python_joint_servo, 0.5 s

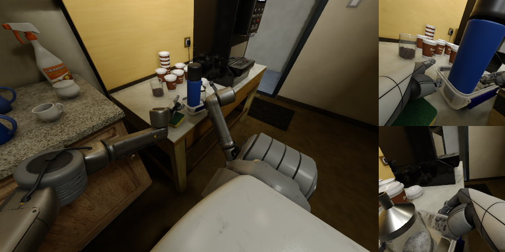R joints 4 26 35 121 0 -85 82, 470 -682 40, 72 -6 -69, -7 -100 2, 0, tips 18 46 132, 25 62 136, 6 57 134, -11 54 130. L joints 86 -11 -94 60 17 -18 139, 509 -496 25, -28 -73 -62, -90 43 -10, 59, tips 26 -88 115, 37 -158 100, 6 -169 107, -25 -160 101. Torso joints 522. Camera 109 -66 474, 47 -54 -70, -75 -66 0
right.servo_j([0.070, 0.462, 0.612, 2.119, 0.001, -1.490, 1.427])
right.gripper.move(0.000)
right.move_thumb(0.018, 0.046, 0.132)
right.move_index(0.025, 0.062, 0.136)
right.move_middle(0.006, 0.057, 0.134)
right.move_ring(-0.011, 0.054, 0.130)
left.servo_j([1.501, -0.195, -1.645, 1.054, 0.301, -0.323, 2.417])
left.gripper.move(0.059)
left.move_thumb(0.026, -0.088, 0.115)
left.move_index(0.037, -0.158, 0.100)
left.move_middle(0.006, -0.169, 0.107)
left.move_ring(-0.025, -0.160, 0.101)
torso.move(0.522)

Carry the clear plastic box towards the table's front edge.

right.servo_j([0.068, 0.458, 0.608, 2.119, 0.004, -1.485, 1.425])
right.move_thumb(0.020, 0.072, 0.118)
right.move_index(0.022, 0.041, 0.126)
right.move_middle(0.006, 0.049, 0.131)
right.move_ring(-0.011, 0.052, 0.129)
left.servo_j([1.505, -0.206, -1.652, 1.040, 0.307, -0.304, 2.408])
left.move_thumb(0.027, -0.088, 0.117)
left.move_middle(0.006, -0.171, 0.104)
left.move_ring(-0.024, -0.159, 0.102)
